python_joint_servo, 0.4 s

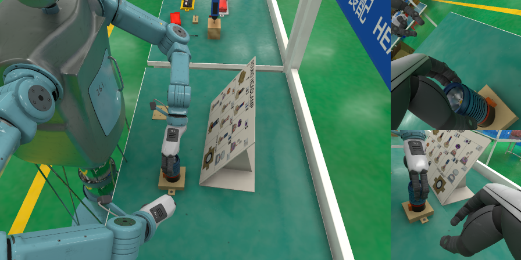R joints 29 97 -58 120 133 -32 -37, 301 -308 183, -27 40 -88, 83 56 0, 12, tips 16 28 124, 15 66 125, 6 43 74. L joints 62 12 -89 99 64 -53 -10, 319 -102 108, -1 0 -100, 8 100 0, 58, tips 15 -10 125, 24 -84 126, 6 -83 126. Torso joints 380. Base. Camera 414 -670 904, -2 67 -75, 100 4 1
right.servo_j([0.511, 1.691, -1.013, 2.097, 2.328, -0.563, -0.650])
right.gripper.move(0.012)
right.move_thumb(0.016, 0.028, 0.124)
right.move_index(0.015, 0.066, 0.125)
right.move_middle(0.006, 0.043, 0.074)
left.servo_j([1.085, 0.218, -1.545, 1.732, 1.125, -0.921, -0.175])
left.gripper.move(0.058)
left.move_thumb(0.015, -0.010, 0.125)
left.move_index(0.024, -0.084, 0.126)
left.move_middle(0.006, -0.083, 0.126)
torso.move(0.380)
base.move(0.000, 0.000, 0.000)

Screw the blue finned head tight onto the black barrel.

right.servo_j([0.510, 1.690, -1.014, 2.096, 2.327, -0.562, -0.651])
right.move_middle(0.007, 0.044, 0.074)
left.servo_j([0.835, 0.156, -1.471, 1.935, 0.303, -1.355, 0.860])
left.gripper.move(0.059)
